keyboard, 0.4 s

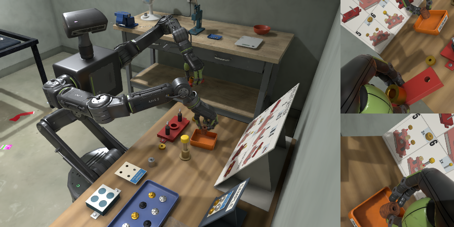R 139 678 846, -1 100 1, 100 1 8, 17, tips 15 32 124, 24 64 125, 6 64 125, -10 43 56, -22 42 51. L 104 619 1121, 1 100 0, -64 0 77, 26, tips 15 -26 124, 24 -67 125, 7 -67 125, -10 -43 56, -22 -42 51. Base. Camera 761, 0 59 81, 100 0 0

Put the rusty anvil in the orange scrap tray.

R> f2 x15 L> x15
